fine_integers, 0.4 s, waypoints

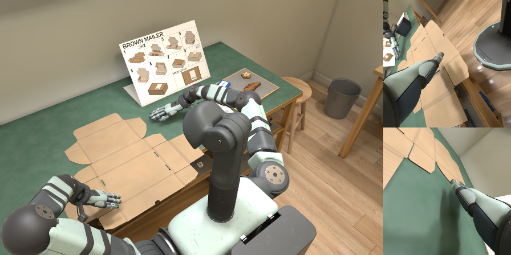R 650 -241 790, 8 13 -99, 54 82 16, 25, tips 47 87 62, 22 121 81, 3 129 86, -15 122 82. L 371 229 847, -5 24 -97, -16 96 25, 24, tips 47 -87 63, 22 -118 84, 4 -129 86, -14 -120 85. Base. Camera -223 311 1753, 57 -44 -70, -61 -80 1
64983,-24092,78987,8894,29610,2378,2530,4670,8724,6204,2215,12132,8078,340,12896,8576,-1492,12201,8170,37116,22938,84680,2615,-30769,-3836,2394,4667,-8693,6258,2238,-11827,8434,394,-12867,8584,-1425,-11977,8455,0,0,0

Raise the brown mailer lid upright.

64968,-24117,78933,8904,29591,2393,2507,4671,8721,6206,2218,12237,7997,375,12876,8594,-1492,12203,8167,32567,16712,82168,1493,-31059,-2458,2425,4676,-8687,6260,2197,-12034,8137,386,-12828,8605,-1525,-11975,8457,5,-22,0
